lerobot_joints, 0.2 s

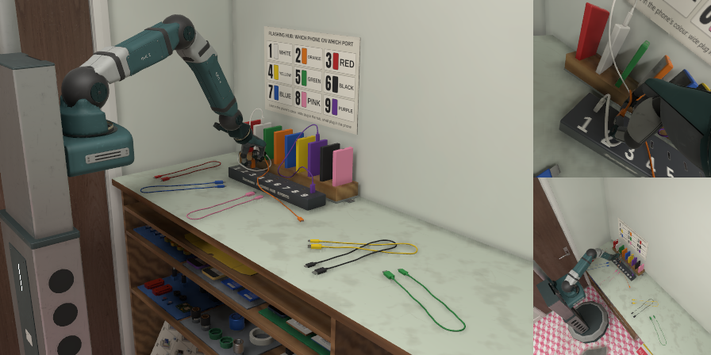R joints -14 65 85 -11 17, 699 190 55, 5 19 -98, 100 2 6, 5, tips 19 33 106, 18 59 108, 6 45 62. Torso joints 742. Base. Camera -550 -1573 732, 56 76 -32, 80 -60 -1
{"j1.pos": -14.5, "j2.pos": 64.8, "j3.pos": 85.0, "j4.pos": -11.3, "j5.pos": 16.7, "grip.pos": 5, "thumb_x.pos": 18.9, "thumb_y.pos": 32.7, "thumb_z.pos": 106.1, "index_x.pos": 18.1, "index_y.pos": 59.3, "index_z.pos": 108.1, "middle_x.pos": 6.3, "middle_y.pos": 45.3, "middle_z.pos": 62.2, "t1.pos": 741.5, "forward.pos": 0.0, "left.pos": 0.0, "turn_left.pos": 0.0}

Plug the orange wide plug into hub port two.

{"j1.pos": -14.3, "j2.pos": 65.9, "j3.pos": 84.1, "j4.pos": -11.2, "j5.pos": 16.4, "grip.pos": 0, "thumb_x.pos": 19.9, "thumb_y.pos": 49.7, "thumb_z.pos": 97.6, "index_x.pos": 21.5, "index_y.pos": 43.2, "index_z.pos": 98.8, "middle_x.pos": 6.3, "middle_y.pos": 45.3, "middle_z.pos": 62.1, "t1.pos": 740.9, "forward.pos": 0.1, "left.pos": 0.0, "turn_left.pos": 0.0}
